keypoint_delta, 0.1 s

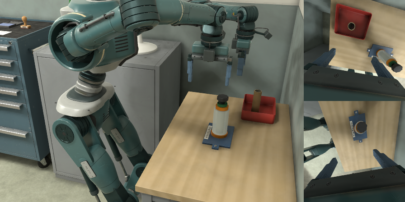R 184 415 994, 0 100 0, 96 0 -29, 110. L 353 460 1226, 0 100 0, -32 0 -95, 110. Base. Camera 1469, 0 44 90, 100 0 0

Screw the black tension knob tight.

done
